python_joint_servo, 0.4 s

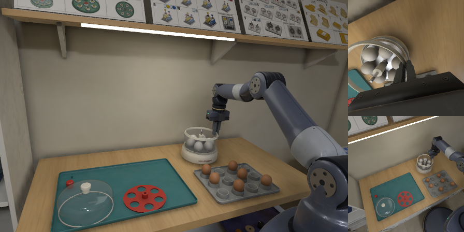R joints 22 67 32 0 81 -3, 666 -243 131, 0 0 -100, -32 -95 0, 7. Torso joints 572. Base. Camera -52 612 540, 75 -59 -29, -60 -79 7
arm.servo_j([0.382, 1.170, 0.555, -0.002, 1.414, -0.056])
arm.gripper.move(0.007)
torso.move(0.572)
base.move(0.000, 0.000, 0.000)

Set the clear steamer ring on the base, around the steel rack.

arm.servo_j([0.382, 1.179, 0.560, -0.001, 1.400, -0.057])
arm.gripper.move(0.000)
